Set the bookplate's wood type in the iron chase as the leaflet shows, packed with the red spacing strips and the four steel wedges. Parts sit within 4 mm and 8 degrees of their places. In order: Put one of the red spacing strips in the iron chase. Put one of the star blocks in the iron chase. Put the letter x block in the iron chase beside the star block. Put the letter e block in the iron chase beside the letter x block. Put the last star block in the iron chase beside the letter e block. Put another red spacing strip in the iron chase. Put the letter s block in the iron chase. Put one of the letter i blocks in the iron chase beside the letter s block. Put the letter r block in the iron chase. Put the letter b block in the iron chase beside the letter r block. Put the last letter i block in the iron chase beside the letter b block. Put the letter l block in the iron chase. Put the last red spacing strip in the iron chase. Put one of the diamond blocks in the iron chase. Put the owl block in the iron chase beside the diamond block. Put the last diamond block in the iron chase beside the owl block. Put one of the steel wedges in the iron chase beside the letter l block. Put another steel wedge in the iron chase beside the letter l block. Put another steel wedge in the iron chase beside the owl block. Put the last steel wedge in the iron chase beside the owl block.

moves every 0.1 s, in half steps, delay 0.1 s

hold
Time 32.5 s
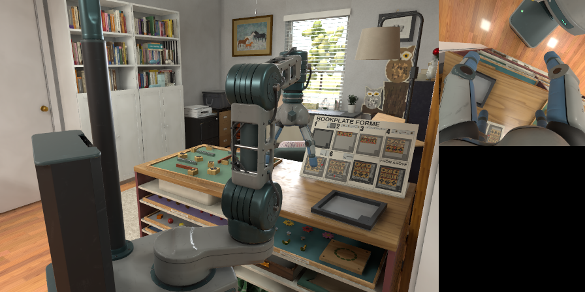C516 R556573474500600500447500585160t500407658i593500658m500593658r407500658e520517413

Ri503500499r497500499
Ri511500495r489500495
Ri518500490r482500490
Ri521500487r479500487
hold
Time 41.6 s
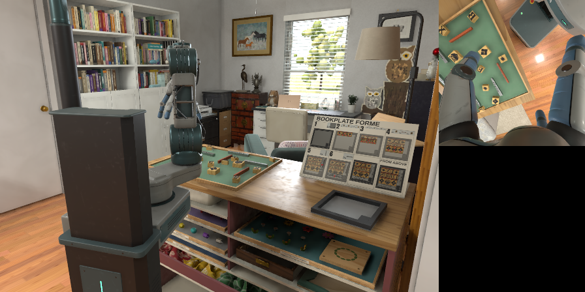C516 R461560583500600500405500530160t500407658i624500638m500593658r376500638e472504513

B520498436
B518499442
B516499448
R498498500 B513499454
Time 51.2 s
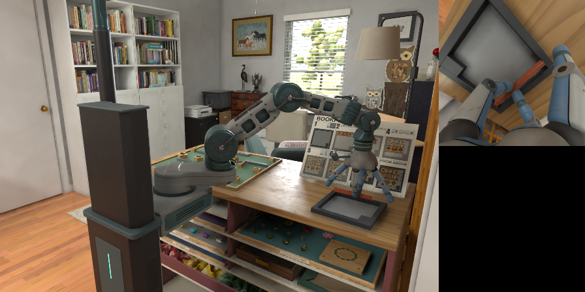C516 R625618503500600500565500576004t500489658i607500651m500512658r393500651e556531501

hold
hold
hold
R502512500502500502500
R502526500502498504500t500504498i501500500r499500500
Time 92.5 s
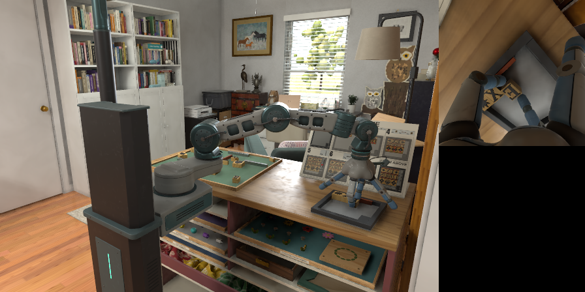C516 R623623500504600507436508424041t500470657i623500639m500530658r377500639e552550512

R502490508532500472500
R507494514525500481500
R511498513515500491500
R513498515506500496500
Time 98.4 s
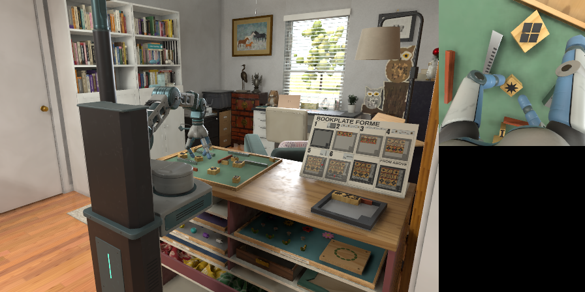C516 R473621636500600500587500550044t500468657i624500638m500532657r376500639e446539571

R500510498t500505500m500496500
hold
Rt500505500m500496500
Rt500505500m500496500
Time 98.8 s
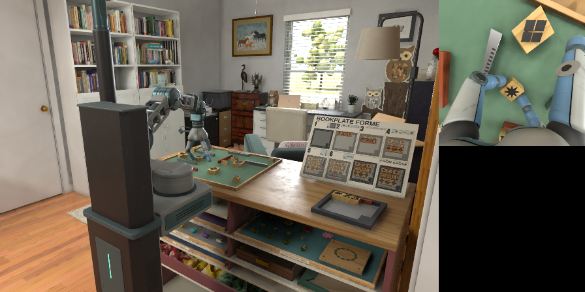C516 R473624635500600500587500550038t500472657i624500638m500529657r376500639e446540571

Rt500505500m500496500
Rt500505500m500496500
Rt500502499m500497499
Rt500504498i497500503m500493497r503500502
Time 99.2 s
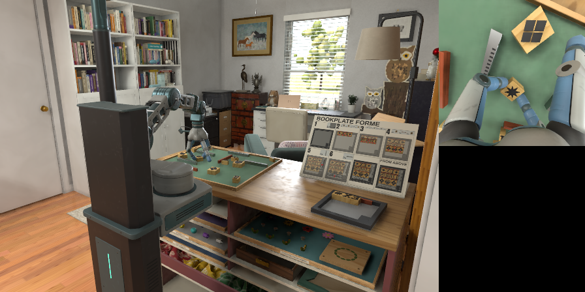C516 R473623635500600500587500550031t500476658i624500638m500526658r376500639e446540571

Ri494500505r506500505
Rt500505498i493500506m500492497r507500506
Ri493500505r507500505
Ri493500505r507500505
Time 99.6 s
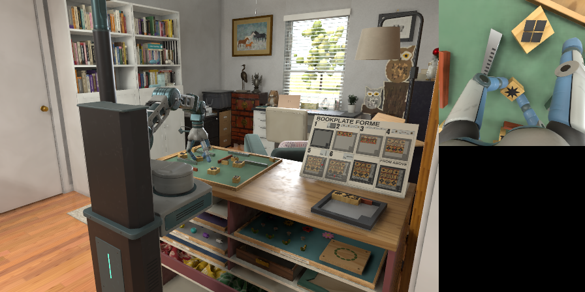C516 R473624635500600500587500550030t500477658i619500643m500526657r381500643e446540571

Rt500505498i493500505r507500505
R500486500i493500505r507500505
R500464500i493500505r507500504
R506440496e499480490
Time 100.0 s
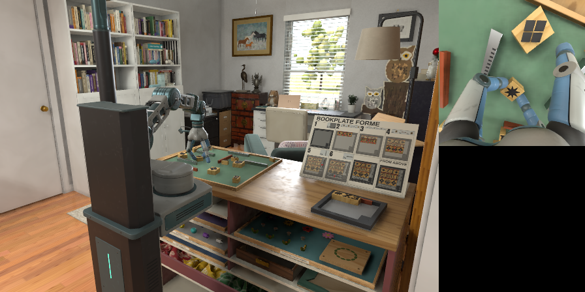C516 R473623635500600500587500550030t500477657i611500649m500526657r390500649e446540571

R515426487e503476484
R532436470i500500499r502500501e509476476
R550460455500496500500
R572484434498494502500i499500500
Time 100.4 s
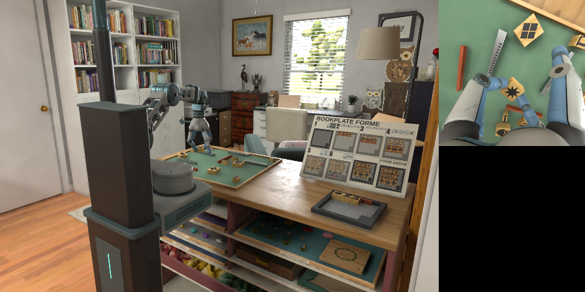C516 R477609632500600501587499550030t500477657i606500652m500526657r395500651e446534567

R588494419498494502500
R601500407500494500500e539486452
R605500403500494500500e541488454
R608500400498494500500e542490460
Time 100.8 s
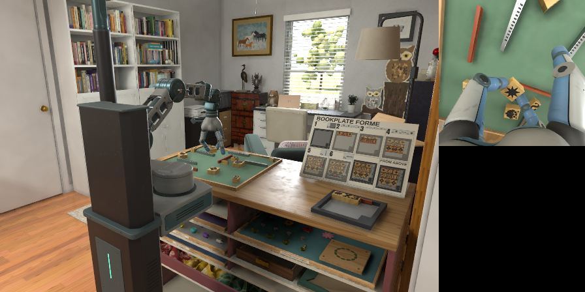C516 R495607616500600501584500554030t500477657i605500652m500526657r395500652e453530558

R609500402498494498500e544494466
R607500402498494498500e544500468
R607498402500492500500e550502471
R607500402500494500500
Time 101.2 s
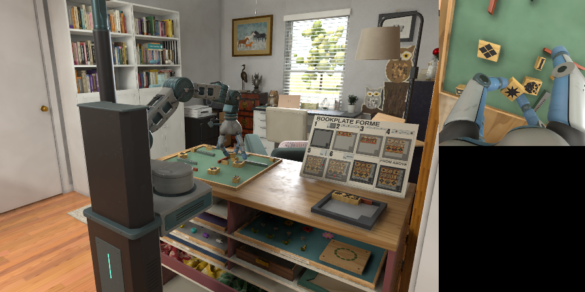C516 R517607595500600500582500558030t500477657i605500652m500526657r396500652e463529550

R607500402498494500500
R607500402498494500500
R607500402500494500500
R607500402500494498500
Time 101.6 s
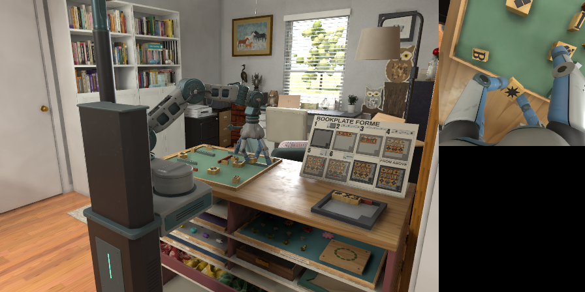C516 R540607575499600500578500562030t500477657i605500652m500526657r396500652e476530546

R607500402498492498500
R607500404498492498500
R607502404500494500500e589540481
R607500402500494500500
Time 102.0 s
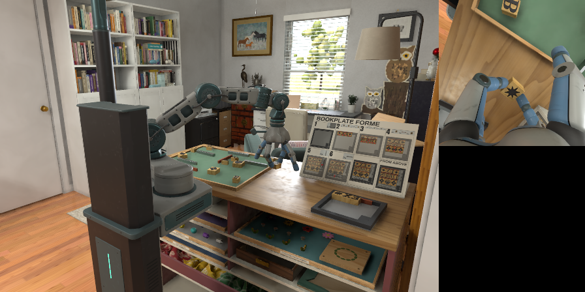C516 R564607554500600500575500566030t500477657i605500652m500526657r396500652e493535543

R607500402500494498500
R607502402500494498500
R608502400500494498500
R608502400500494498500
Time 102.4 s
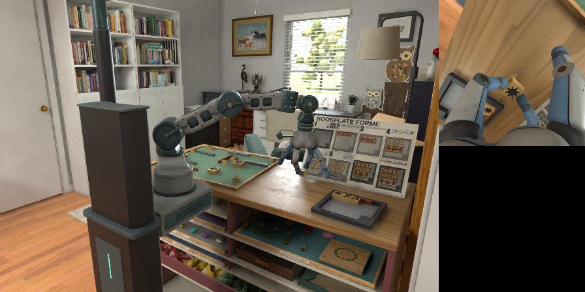C516 R586607533499600500571501570030t500477657i605500652m500526657r396500652e515542538

R608504400500494498500
R607510402500494498500e610502434
R605520402500494498500e602500425
R593530411500496498500
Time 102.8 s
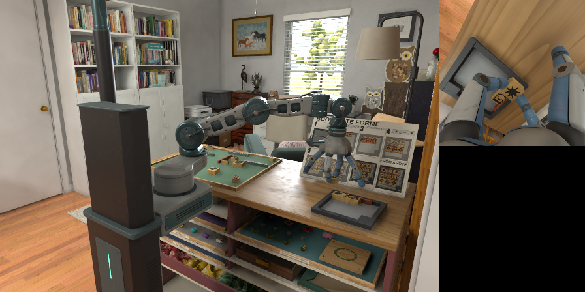C516 R609608513499600500568501574030t500477657i605500652m500526657r396500652e539546526

R578534426500496496500
R557530449500496496500
R536524470
R519514485
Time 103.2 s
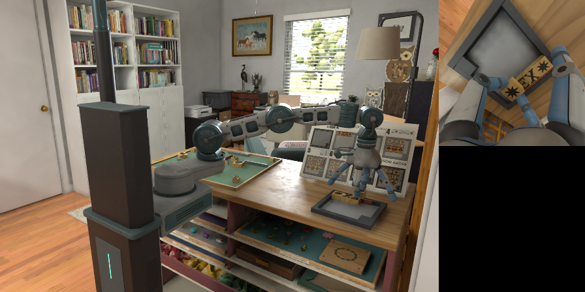C516 R626615497499600500565500576030t500477657i605500652m500526657r396500652e556552512

hold
R502500500
hold
hold
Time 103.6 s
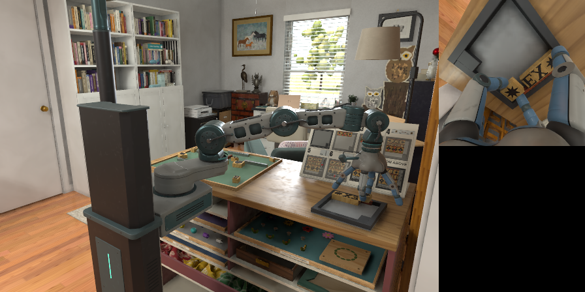C516 R629616495500600500565500576030t500477657i605500652m500526657r396500652e558553510

R498500500
R496500496t500504499i501500500m500493498r498500499
R496510496i502500499e496488500
R496524498i503500499m500494498r497500498e496494502
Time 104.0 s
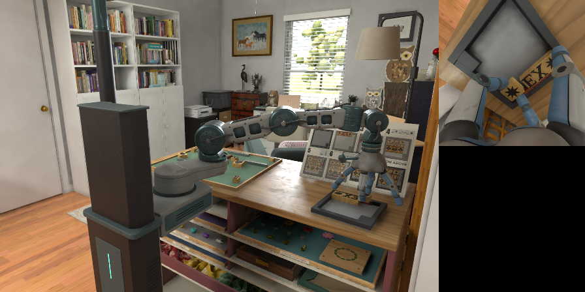C516 R628617494500600500565500576030t500477658i606500652m500526657r395500652e558553510

R498532500i503500498r497500498e500504502
R498530500r497500498e500508502
R498520502i503500498r497500499
R496512504i502500499
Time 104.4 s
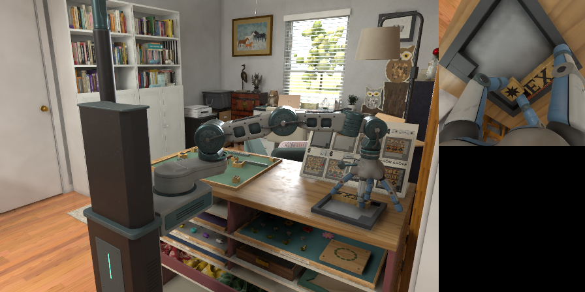C516 R628623494500600500565500576030t500477658i609500650m500526658r392500650e557553510

R496504506t500503499r499500499
R498502502i500500499
Ri502500499r499500499
Ri501500499
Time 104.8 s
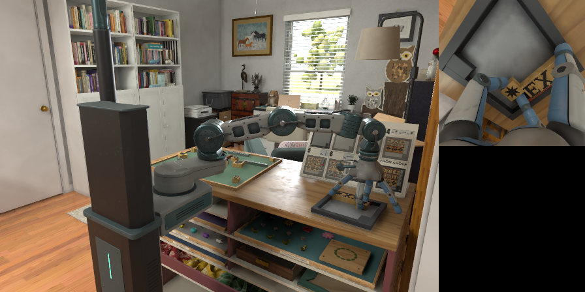C516 R627624495500600500565500576030t500476658i610500649m500526658r390500649e557553511

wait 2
Rt500503499m500496498
Rt500501500m500499500
Rt500499500m500501500
Rt500496500m500503500
Rt500493500i501500499m500505500r499500500
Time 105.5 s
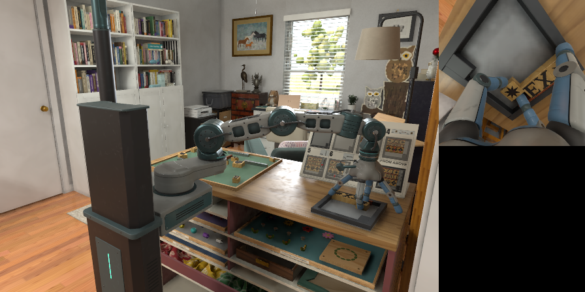C516 R627624495500600500565500576033t500475658i611500648m500527658r389500648e557553511

Ri507500495m500505500r494500495
Rt500497500i509500493m500501500r491500493
Rt500500499i509500493r491500493
R500500498502500498500i506500495r493500494
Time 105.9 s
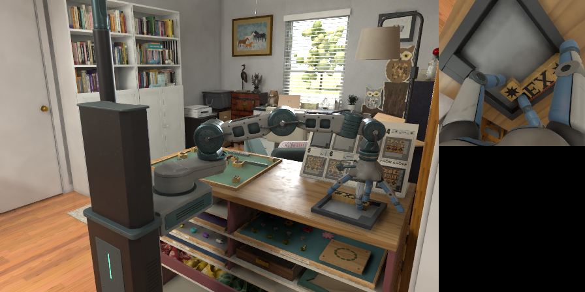C516 R627624495500600500565500576042t500469658i618500643m500531658r382500643e557553511

R502496494511500489500i504500496
R502492494521500479500r498500498
R500490496529500476500i502500498
R502490504531500476500
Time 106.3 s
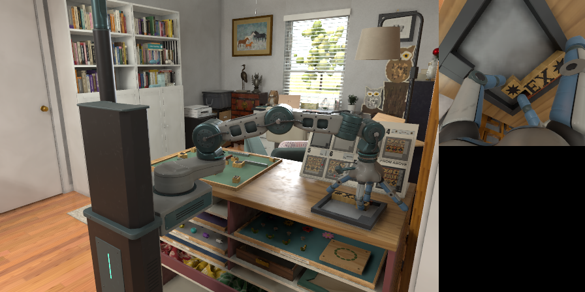C516 R628623494510599510564486576041t500470657i623500639m500530658r377500639e554551506

R506492508527500479500i501500500
R509494513519500487500
R511498515510500493500
R513500517
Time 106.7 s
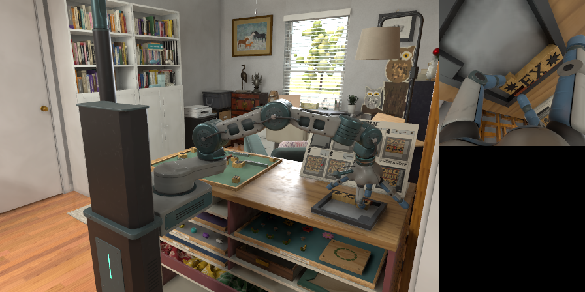C516 R630621497522594525561467572041t500470657i624500638m500530658r377500639e550546499

R511500515
R510500509
R506500504
hold
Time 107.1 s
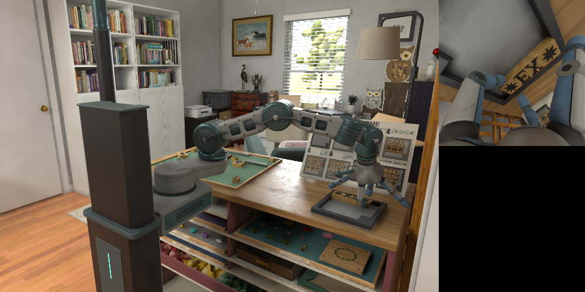C516 R632621499522594526561466571041t500470657i624500638m500530658r377500639e552546499

R500500502
hold
hold
R496498498t500501500
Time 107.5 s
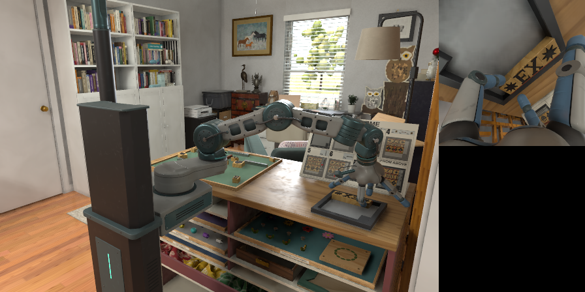C516 R632621499522594526561466571041t500469657i624500638m500530658r377500639e552546499

R494492494
R496478496
R496460498
R491444510498502502500
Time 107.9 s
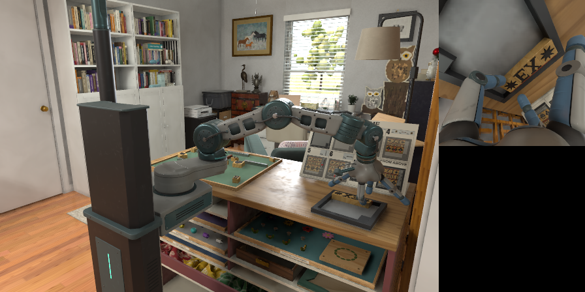C516 R631618499523594526561466571040t500470657i624500638m500530658r377500639e551545499

R481438521496506506500t500505500m500494500
R464454544491512510500
R447474561487520513500t500505500m500494500
R425490586485526517500t500505500m500494500
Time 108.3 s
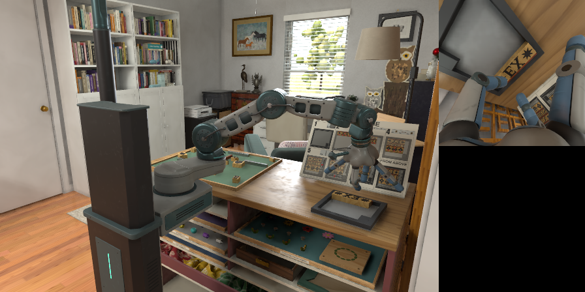C516 R626608505520596520567472568031t500475657i624500638m500525658r376500639e547537504

R410496601483530519500t500501500m500498500
R402500609485532519500t500506498i499500501m500490496r501500501
R398500613487534519500t500501500i500500499m500498500r499500499
R398500613489536515500t500506498i499500501m500491496r501500501e421474590
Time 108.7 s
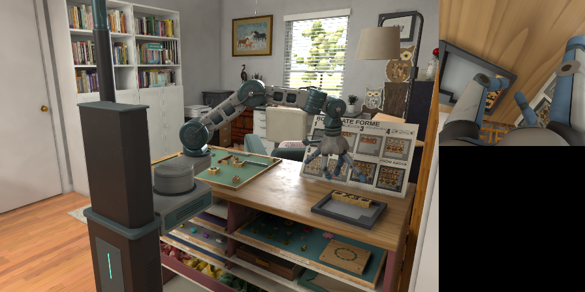C516 R607607525511599508583487554020t500480657i624500639m500518656r377500639e532531526

R398500613493534512500t500510496i494500505m500485493r504500504e416476576
R398500613496534506500t500500501i501500500m500503501r499500499
R398500611498534504500
R398500611500534502500t500494503
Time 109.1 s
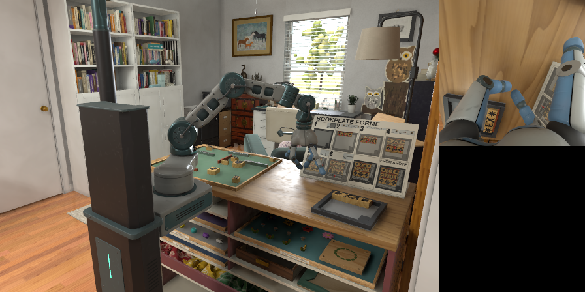C516 R585607549506600502595494531009t500484656i622500640m500512654r378500640e514524542

R398500611500534502500m500505502r499500499
R398500611500534502500
R400500613500534502500
R400500613500534502500e430496538
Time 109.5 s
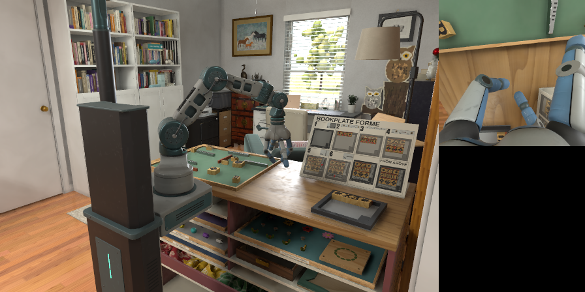C516 R563607572506600500600494506020t500480658i624500638m500520657r376500638e496519552

R400500611500534500500e430502536
R398500609500534500500
R398500611500534500500
R400502611500534502500
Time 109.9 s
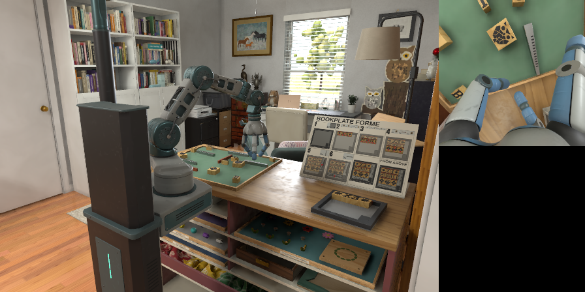C516 R541607596506600499598494480020t500480658i624500638m500520657r376500638e481518560

R400504611502532502500
R402512609502532500500
R406522603500532500500
R419528590500528500500
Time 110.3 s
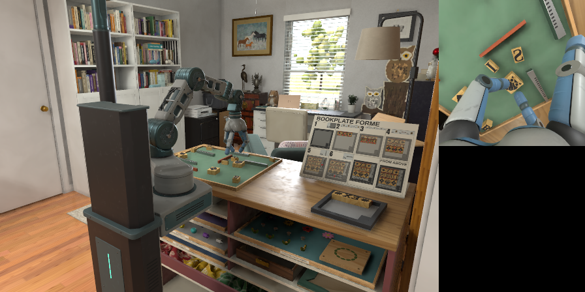C516 R520609619505600497590494457021t500480658i624500638m500520657r376500638e472520569

R436530571502522500500e478532539
R457524548502514500500
R472518529502508500500
R489510513
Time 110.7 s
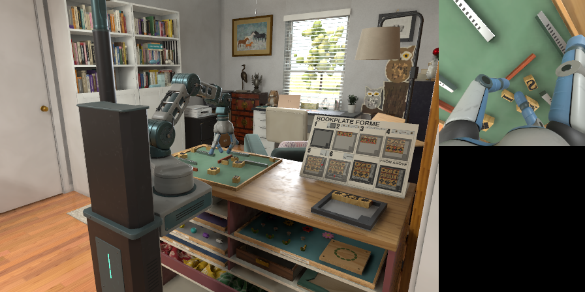C516 R507614632505600496583494444021t500480658i624500638m500520657r376500638e467526578

hold
hold
hold
R502518500
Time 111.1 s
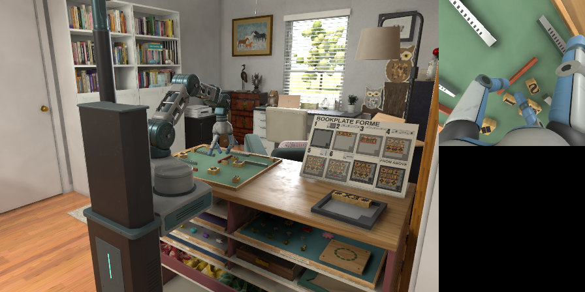C516 R507615633505600497582494444021t500480658i624500638m500520657r376500638e466526578

R502536500
R500540500
R500532498
R500522498
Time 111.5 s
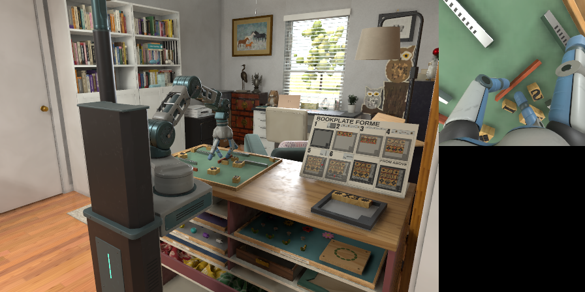C516 R507622633504600497582495444021t500480658i624500638m500520657r376500638e467528580

R500514500t500505500m500496500
hold
R500502500t500505500m500495500
Rt500505500m500495500
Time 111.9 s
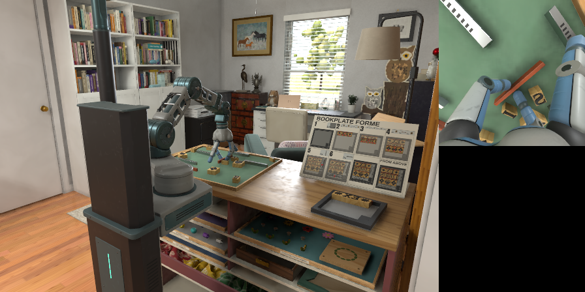C516 R507625633504600497583495444013t500484658i624500638m500517657r376500638e468530580

Rt500505500m500495500
Rt500505500m500495500
Rt500501500m500499500
Rt500503498i499500501m500495497r502500502
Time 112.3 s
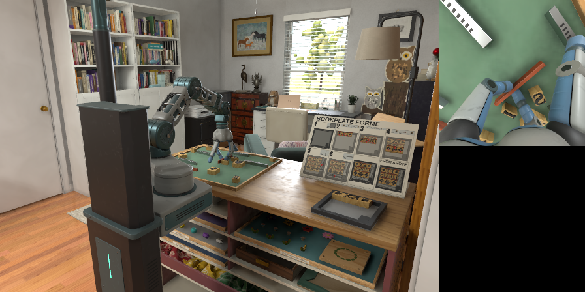C516 R507625633504600497583495444005t500489658i624500638m500513658r376500638e468530580

Rt500504497i496500504m500493496r505500505
Rt500506497i494500505r507500506
Ri494500505
Rt500505498i495500504r504500504
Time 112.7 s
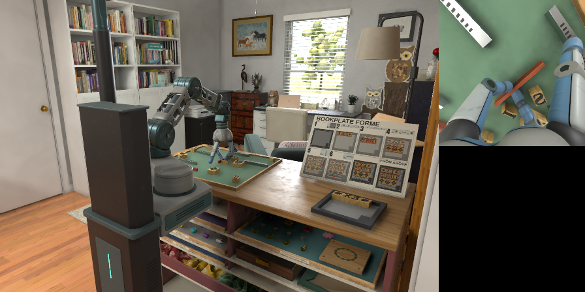C516 R507625633504600497583495444004t500489657i619500642m500512657r381500643e468530580

Ri493500505r505500504
R500496500
R500476500i494500504m500493497r501500501
R502452498i494500504
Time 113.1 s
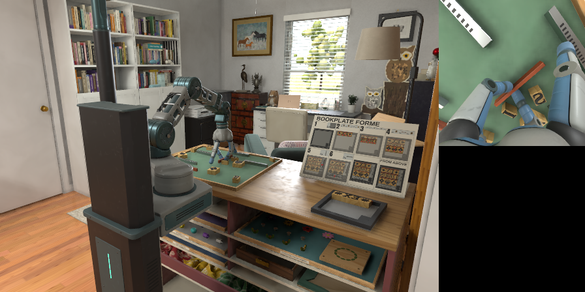C516 R507624633504600497583495444004t500489658i613500647m500512657r386500647e468529580

R507430490500498500500
R515420479500494500500
R532440458500488500500
R549470437500482502500
